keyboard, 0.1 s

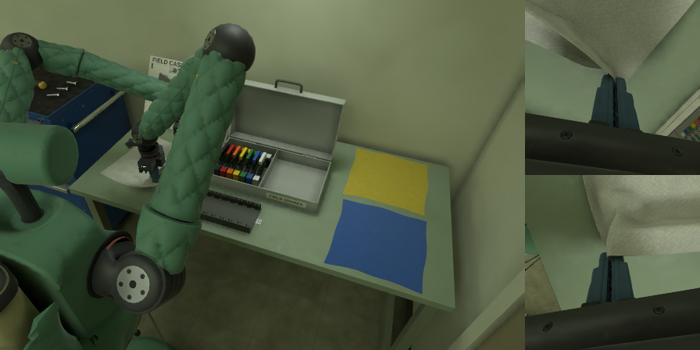R -365 926 964, -1 100 0, 20 0 98, 2. L -289 925 1177, 0 100 0, 8 0 100, 2. Base. Camera 1835, 2 68 73, 100 -3 0

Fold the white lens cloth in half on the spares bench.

R> d8 f5 s3 x2 L> d8 f5 s3 z2
